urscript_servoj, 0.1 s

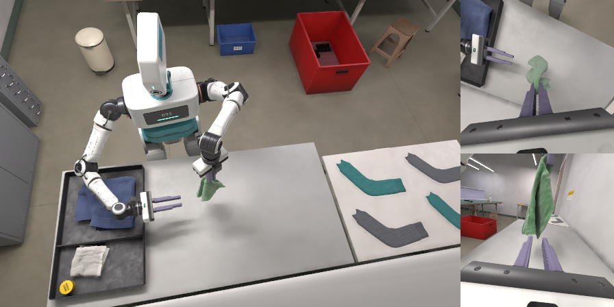R joints 43 40 -43 87 131 -59 -75, 510 -42 174, 6 99 -14, 100 -6 0, 25. L joints 136 10 -117 53 -47 101 61, 523 110 395, 8 -1 -100, -40 92 -4, 7. Torso joints 321. Base. Camera 918 -2 1429, -41 19 -89, 29 95 7
servoj([0.7535, 0.7032, -0.7537, 1.5245, 2.2794, -1.0316, -1.3054]) # right
rq_move(204) # right
servoj([2.3743, 0.1787, -2.0412, 0.9326, -0.8179, 1.7694, 1.0680]) # left
rq_move(242) # left
set_torso([0.321])
set_base([0.000, 0.000, 0.0000])

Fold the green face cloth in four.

servoj([0.7522, 0.6451, -0.7555, 1.4682, 2.2823, -1.0489, -1.3424]) # right
servoj([2.3713, 0.1824, -2.0302, 0.9311, -0.8240, 1.7738, 1.0178]) # left
rq_move(240) # left
